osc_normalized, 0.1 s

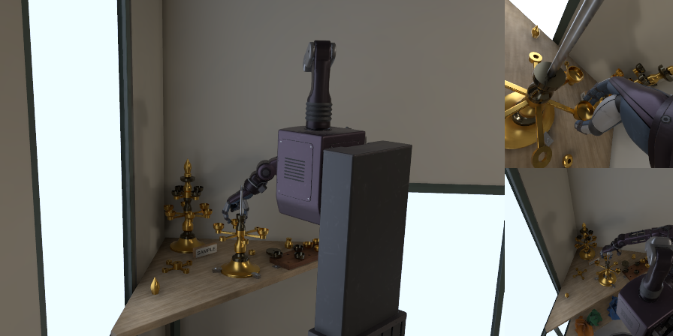R 527 -161 154, 0 0 -100, 71 71 0, 37, tips 13 14 104, 20 64 105, 5 64 105, -9 35 47, -18 35 43. Base. Camera -804 1033 704, 71 -68 -20, -69 -73 2

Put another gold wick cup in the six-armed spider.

[0.000, 0.000, 0.000, 0.000, 0.000, 0.000, -0.24, 0.000, 0.006, 0.000, 0.000, 0.000, 0.000, 0.000, 0.000, 0.000, 0.000, 0.006, 0.019, 0.000, 0.006, 0.000, 0.000, 0.000, 0.000]
